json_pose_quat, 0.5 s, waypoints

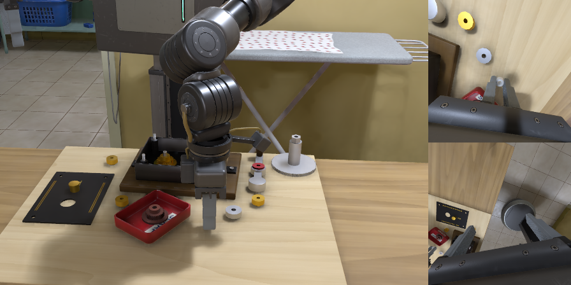R 458 -192 1137, 1 1 -100, -73 -68 -1, 110. L 682 290 915, 0 0 -100, 96 29 0, 16. Base. Camera 1326 458 1390, -87 -22 -45, -25 97 1
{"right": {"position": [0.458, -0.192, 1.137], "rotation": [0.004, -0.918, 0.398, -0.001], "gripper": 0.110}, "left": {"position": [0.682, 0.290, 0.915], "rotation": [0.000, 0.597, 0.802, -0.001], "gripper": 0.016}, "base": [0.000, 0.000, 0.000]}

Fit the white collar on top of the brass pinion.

{"right": {"position": [0.457, -0.192, 1.138]}, "left": {"position": [0.612, 0.232, 0.971], "rotation": [0.000, 0.702, 0.712, -0.002], "gripper": 0.000}}
